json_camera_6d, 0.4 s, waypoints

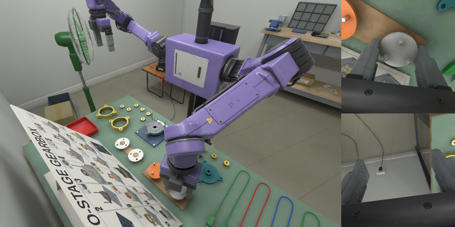R -320 -332 786, -3 77 64, 75 44 -49, 94. L 22 216 462, -3 77 64, 93 25 -26, 53. Camera 501, 3 -77 -64
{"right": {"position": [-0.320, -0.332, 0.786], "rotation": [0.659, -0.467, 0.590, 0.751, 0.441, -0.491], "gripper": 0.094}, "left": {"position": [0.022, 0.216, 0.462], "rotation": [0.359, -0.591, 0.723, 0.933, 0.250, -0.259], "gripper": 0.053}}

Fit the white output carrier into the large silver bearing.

{"right": {"position": [-0.320, -0.332, 0.786], "rotation": [0.659, -0.467, 0.590, 0.751, 0.441, -0.491], "gripper": 0.094}, "left": {"position": [0.023, 0.190, 0.441], "rotation": [0.359, -0.591, 0.722, 0.933, 0.250, -0.259], "gripper": 0.043}}
